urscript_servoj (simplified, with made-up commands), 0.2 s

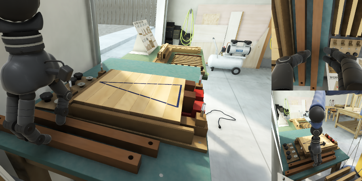R joints 85 0 -109 79 -70 -2 64, 741 185 63, 1 0 -100, -26 97 0, 39, tips 0 -31 177, 15 30 178, -15 30 178. Torso joints 847. Base. Camera 416 316 310, 49 -74 -46, -83 -55 1
servoj([1.4757, 0.0058, -1.8986, 1.3751, -1.2302, -0.0413, 1.1210])
rq_move(190)
set_thumb([0.000, -0.031, 0.177])
set_index([0.015, 0.030, 0.178])
set_middle([-0.015, 0.030, 0.178])
set_torso([0.847])
set_base([0.000, 0.000, 0.0000])

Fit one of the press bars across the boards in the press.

servoj([1.4593, 0.0011, -1.9055, 1.3556, -1.2207, -0.0446, 1.1076])
set_base([0.000, 0.000, -0.0003])
